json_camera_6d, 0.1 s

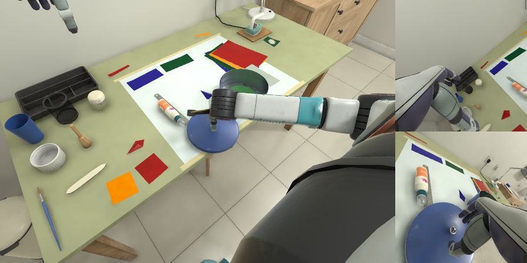R 57 -41 731, 0 58 81, 3 -81 58, 55, tips 15 9 122, 21 82 123, 4 76 123, -12 77 119, -28 87 105. L -246 -214 362, 0 58 81, 63 63 -46, 93, tips 15 10 122, 21 -103 119, 4 -105 123, -13 -106 119, -28 -102 98. Camera 638, 0 -58 -81
{"right": {"position": [0.057, -0.041, 0.731], "rotation": [-0.999, -0.027, 0.020, 0.033, -0.812, 0.583], "gripper": 0.055, "thumb": [0.015, 0.009, 0.122], "index": [0.021, 0.082, 0.123], "middle": [0.004, 0.076, 0.123], "ring": [-0.012, 0.077, 0.119], "little": [-0.028, 0.087, 0.105]}, "left": {"position": [-0.246, -0.214, 0.362], "rotation": [0.778, -0.510, 0.367, 0.628, 0.631, -0.455], "gripper": 0.093, "thumb": [0.015, 0.010, 0.122], "index": [0.021, -0.103, 0.119], "middle": [0.004, -0.105, 0.123], "ring": [-0.013, -0.106, 0.119], "little": [-0.028, -0.102, 0.098]}}

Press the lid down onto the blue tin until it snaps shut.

{"right": {"position": [0.057, -0.041, 0.732], "rotation": [-0.999, -0.027, 0.019, 0.034, -0.812, 0.583], "gripper": 0.041, "thumb": [0.015, 0.019, 0.122], "index": [0.021, 0.073, 0.123], "middle": [0.004, 0.073, 0.123], "ring": [-0.012, 0.074, 0.119], "little": [-0.027, 0.081, 0.107]}, "left": {"position": [-0.246, -0.214, 0.362], "rotation": [0.778, -0.510, 0.367, 0.628, 0.631, -0.455], "gripper": 0.093, "thumb": [0.015, 0.010, 0.122], "index": [0.021, -0.103, 0.119], "middle": [0.004, -0.105, 0.123], "ring": [-0.013, -0.106, 0.119], "little": [-0.028, -0.102, 0.098]}}
